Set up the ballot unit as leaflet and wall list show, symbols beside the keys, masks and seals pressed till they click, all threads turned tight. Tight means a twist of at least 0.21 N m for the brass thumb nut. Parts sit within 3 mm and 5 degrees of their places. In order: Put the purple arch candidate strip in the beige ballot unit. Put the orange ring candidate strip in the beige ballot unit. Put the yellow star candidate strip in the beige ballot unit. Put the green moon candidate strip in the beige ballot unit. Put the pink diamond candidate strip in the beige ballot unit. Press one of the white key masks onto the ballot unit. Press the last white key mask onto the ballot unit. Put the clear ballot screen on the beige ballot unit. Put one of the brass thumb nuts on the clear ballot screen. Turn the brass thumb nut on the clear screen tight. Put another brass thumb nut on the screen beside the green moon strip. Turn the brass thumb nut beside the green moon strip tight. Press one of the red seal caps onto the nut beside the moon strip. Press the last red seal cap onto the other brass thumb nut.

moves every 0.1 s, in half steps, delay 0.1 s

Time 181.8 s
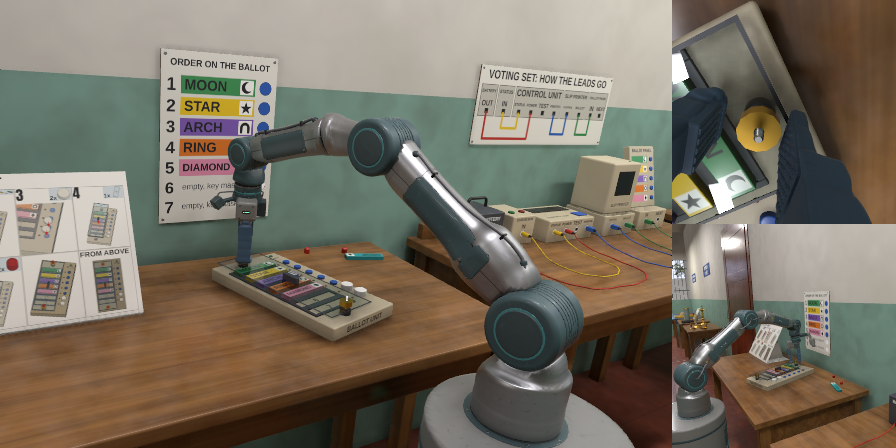C516 R453623583497600508469492595039e526537518

R488496488499382502500
R491498486499382502500
R494498484500382500500
R497498483500382500500
R502496480498384501500
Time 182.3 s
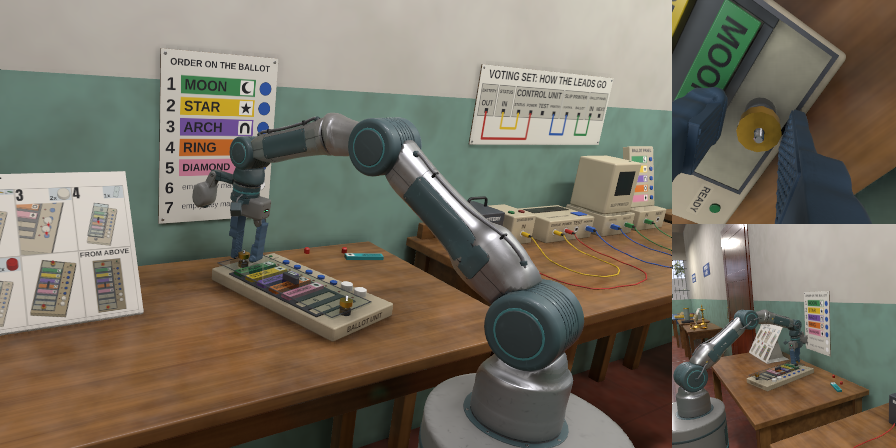C516 R450623581492600502406491532039e526538519

R506496481498384500500
R507496485500382502500
R511496484499382502500
R515496485500382500500
R518496489498384499500
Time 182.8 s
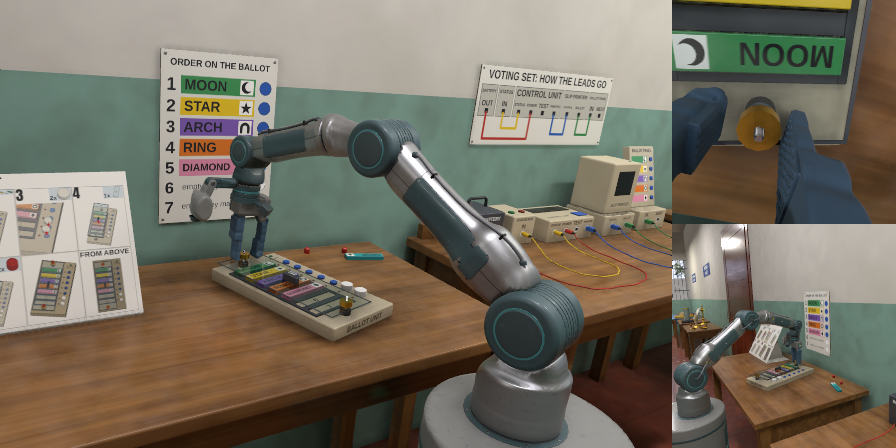C516 R451623576493600494424491435039e526539519

R518498491499384498500
R520498495500382500500
R520498497500382500500
R520496501500382500500
R517498505500384498500
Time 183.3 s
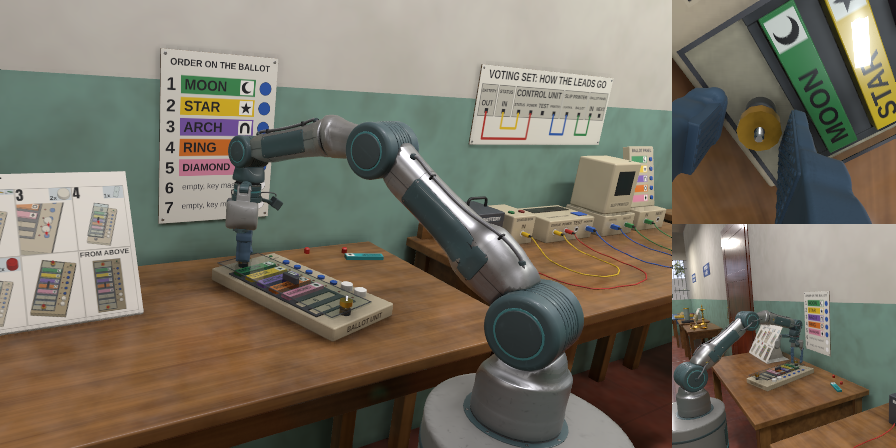C516 R455623575501600492526492404039e525540519

R516496508500382500500
R514496511500382500500
R514496514500382500500
R510498515502384499500
R504498516502384499500
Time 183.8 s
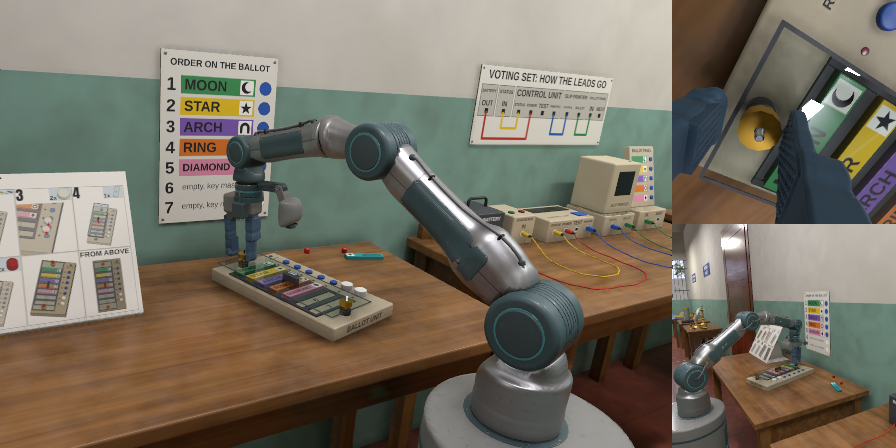C516 R458623577507600496593492464039e525540519

R500496514502386500500
R500496512500400500500
R500496510500422500500
R498498504500452500500
R497498498502478501461
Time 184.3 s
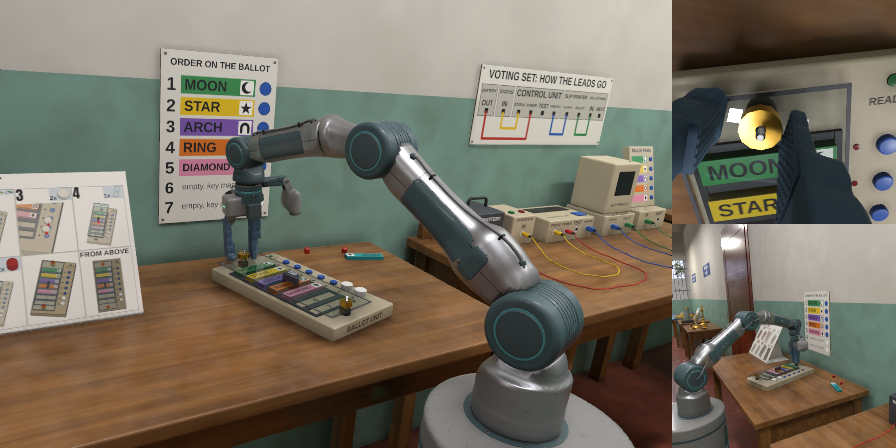C516 R458623581507600504584492554039e525539519

R498498496502494501500
hold
R501498498
hold
hold
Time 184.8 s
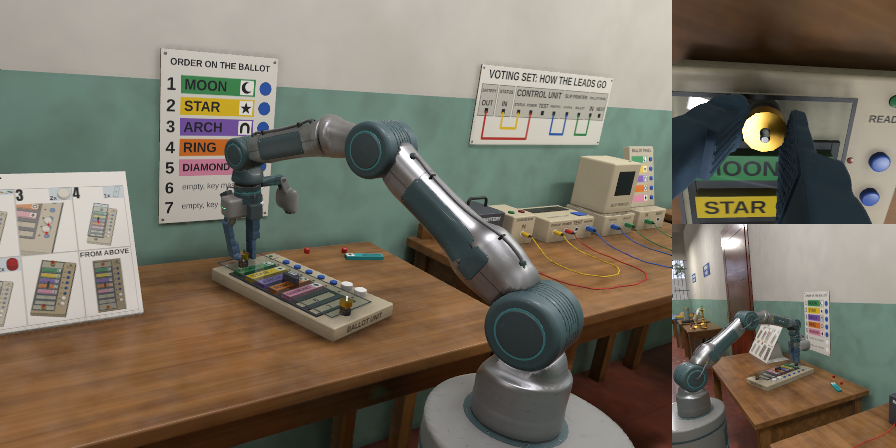C516 R457623581506600505581492559025e525539518

R503498500499504502500
R504498495499528502500
R505498493500556500500
R505498489500586500500
R504498486500606500500
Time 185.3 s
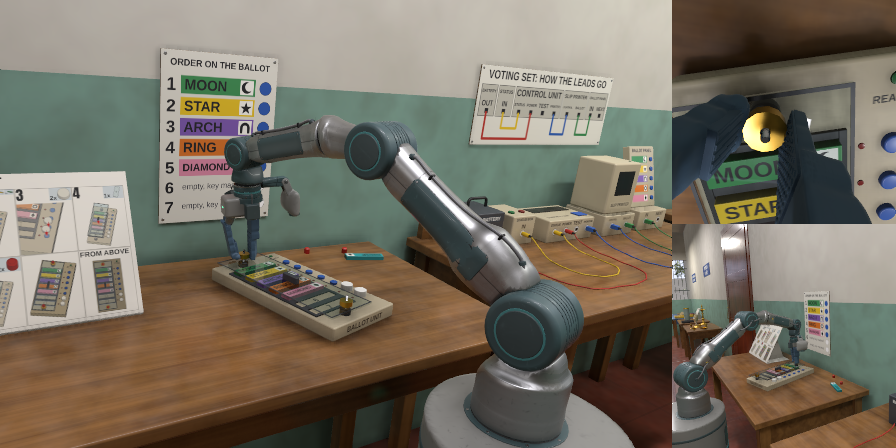C516 R457623580507600502596492528025e525540519

R502498486500618500500
R499498486500620500500
R496498486500618500500
R494498489500618500500
R492498491500618500500
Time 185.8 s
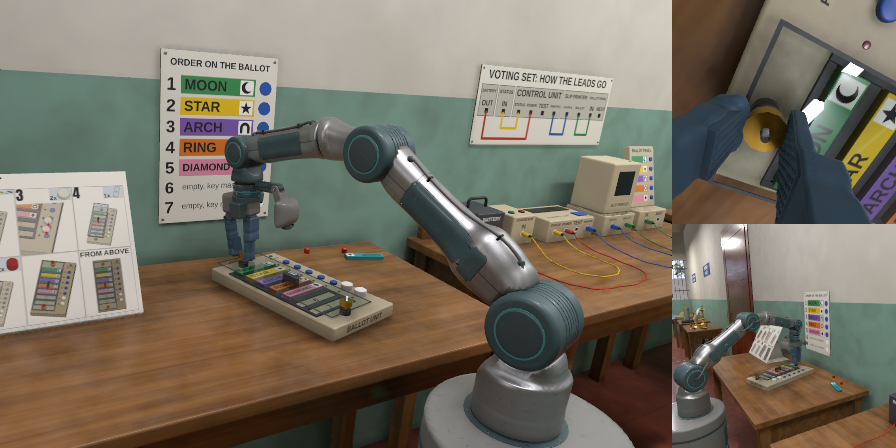C516 R456623577506600494573492432025e524541520

R490498493500620500500
R491498496500620500500
R490498498499618502500
R490498500500618502500
R490498502500620500500
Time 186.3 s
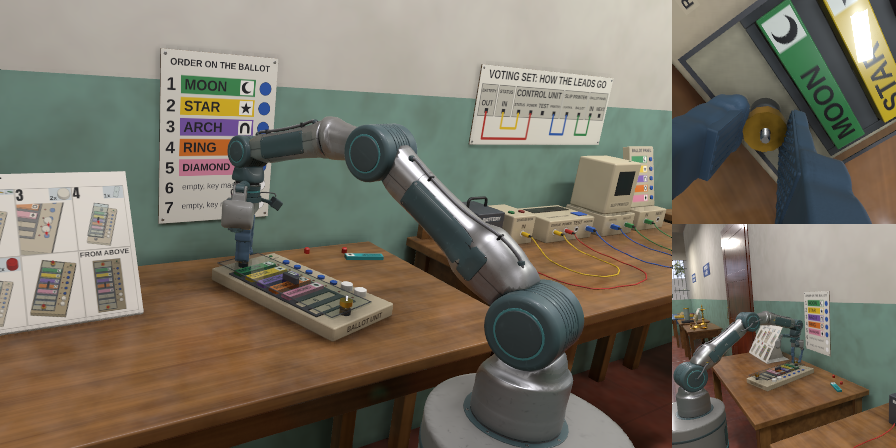C516 R453623576498600492478491403025e525540520

R491498506500620500500
R493498508501618502500
R496498511501618502500
R498498511502618501500
R500498512500620500500
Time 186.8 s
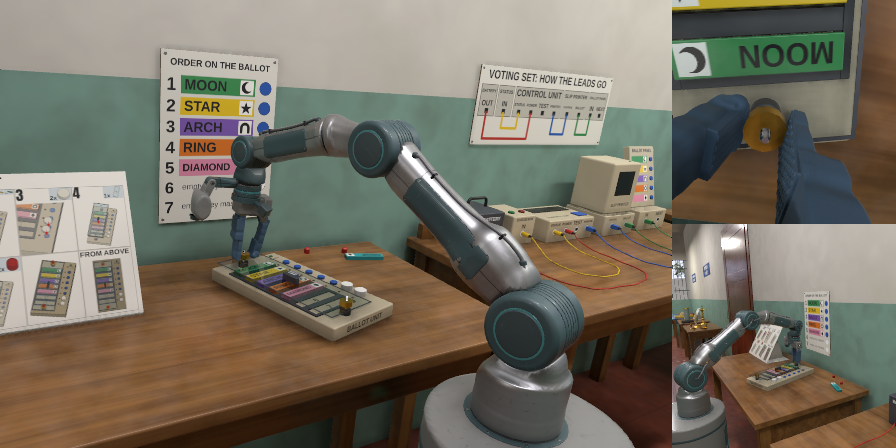C516 R451623578492600497405491470025e527538519

R503498511500620500500
R507498511500618500500
R509498511502618500500
R511498509502618499500
R513498506502620499500
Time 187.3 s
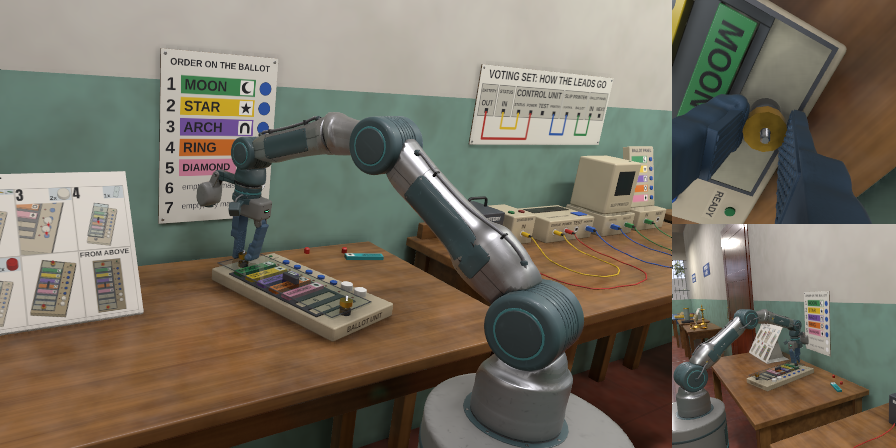C516 R451623581493600504420492559025e527537518

R515498505500618500500
R515498503502616501500
R513498499503600499500
R511498498500578498500
R508498498500546500500
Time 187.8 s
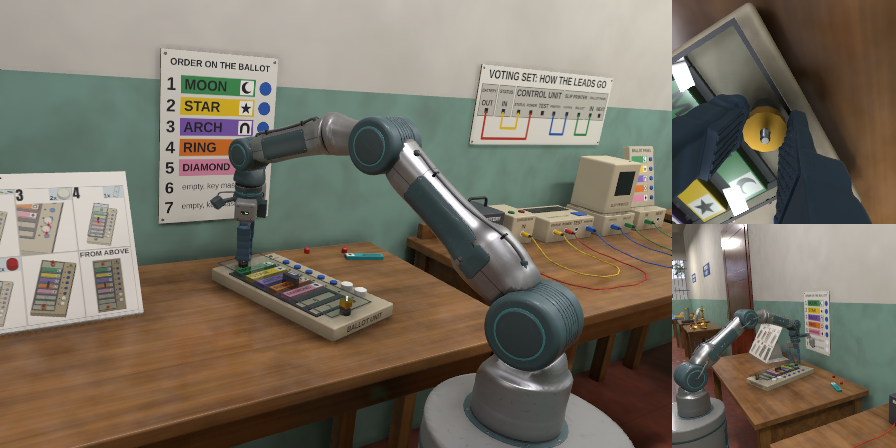C516 R454623582500600508508492599025e526537518

hold
hold
hold
R502498500502500500514
hold
hold
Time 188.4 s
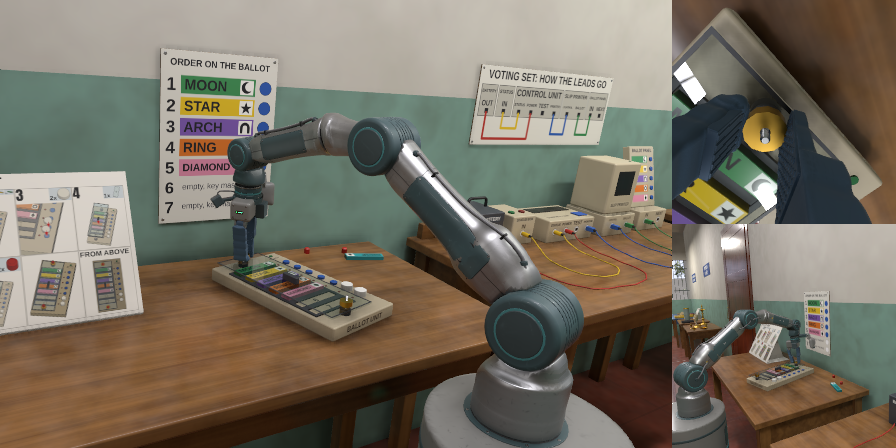C516 R455623582500600508516492598025e526537518

hold
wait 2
R502494500500498500500
R503494504500494500500
R501496504500480500500
R498498502500456500500
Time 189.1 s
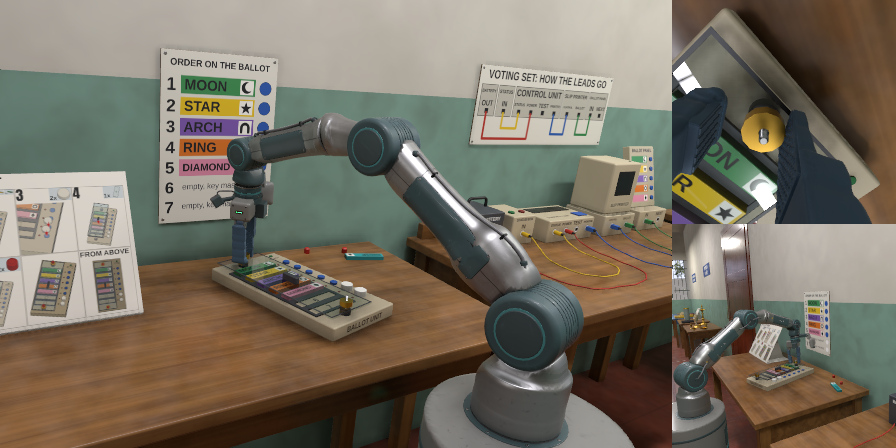C516 R455623583500600508514492599039e526538518

R492498499500426500500
R488496496500402502500
R487496494500388502500
R488496492499384502500
R491496488500382500500
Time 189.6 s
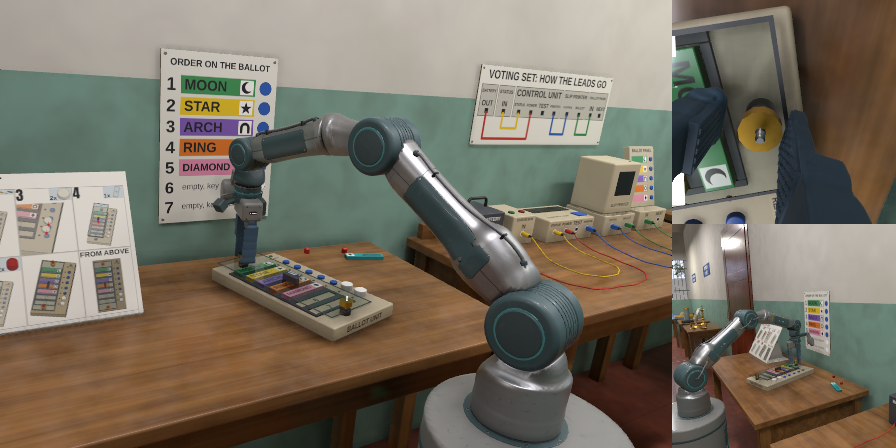C516 R452623583494600507442491581039e526537518

R492498485500382500500
R495496484500382500500
R499498483498384501500
R504496481498384500500
R508496482498382500500
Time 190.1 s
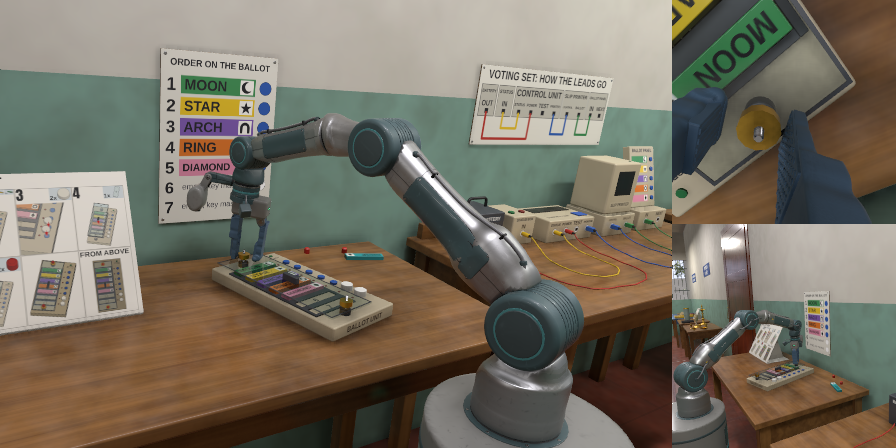C516 R450623579491600499401491492039e526538519

R509496483500382502500
R512498486500382500500
R516498487500384500500
R517496489499382499500
R519496493499382498500
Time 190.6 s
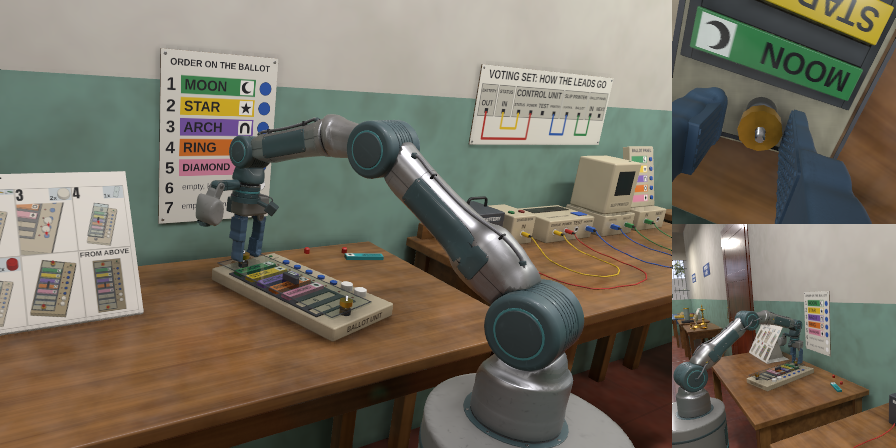C516 R452623576495600493447491416039e526539519

R520498497500382500500
R520498499500384500500
R520496503500384500500
R517496507501382498500
R515498510500382500500
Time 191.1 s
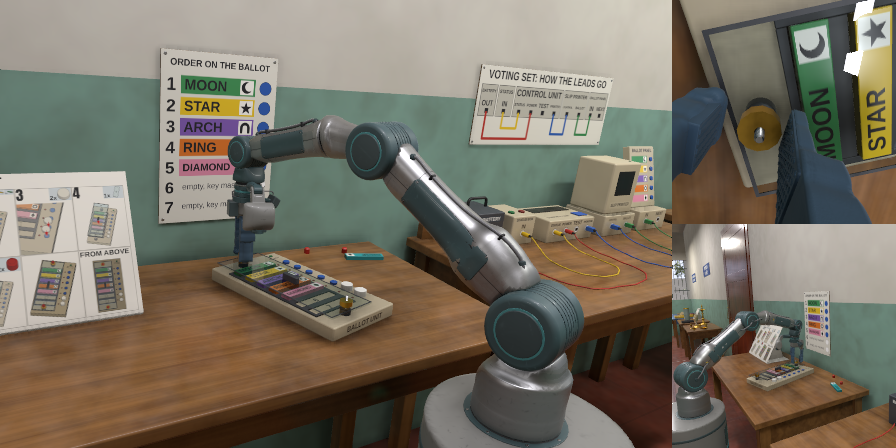C516 R456623575503600492545492411039e525540519

R513498513500382500500
R511496514500384500500
R507496514502384499500
R502496514502382499500
R501498514502392500500
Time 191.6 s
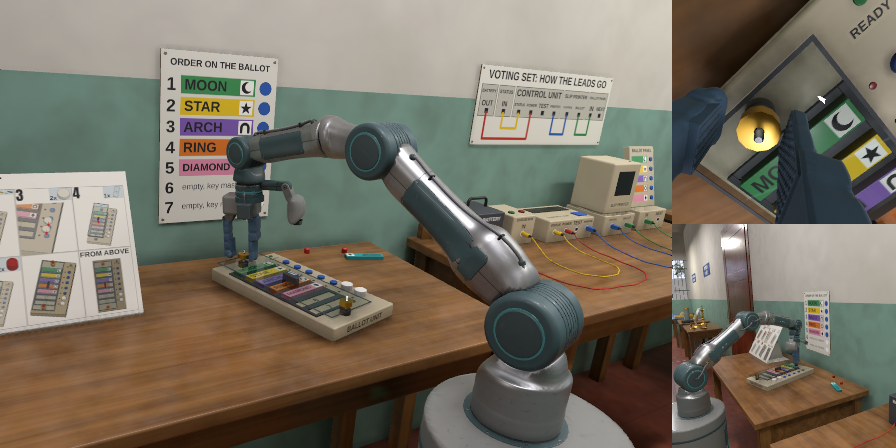C516 R458623579508600500600492503039e525540519

R498498512500410500500
R500498506500438500500
R497498501502466501500
R497498498502486501461
hold
